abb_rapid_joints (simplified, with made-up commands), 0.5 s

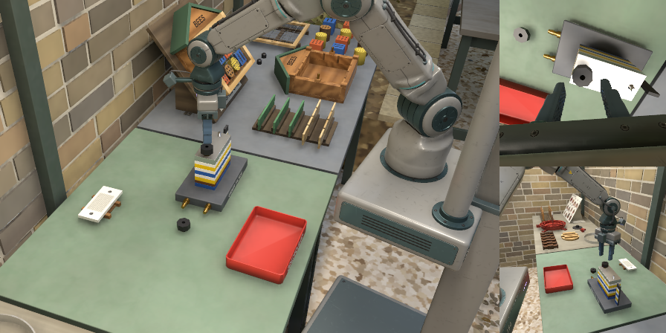R joints -52 37 -36 100 27 52 148, 523 231 195, -1 0 -100, 60 -80 -1, 46. Torso joints 571. Base. Camera -134 1167 944, 40 -70 -60, -85 -52 5
MoveAbsJ [-52.4,36.6,-35.8,100.1,26.6,52.2,148.5], v10, fine, tool0;
g_MoveTo 45.5;
Set_torso [570.9];
Set_base [0.0,0.0,0.0];

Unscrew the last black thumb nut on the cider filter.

MoveAbsJ [-51.8,38.1,-35.0,100.8,27.9,50.2,148.2], v30, fine, tool0;
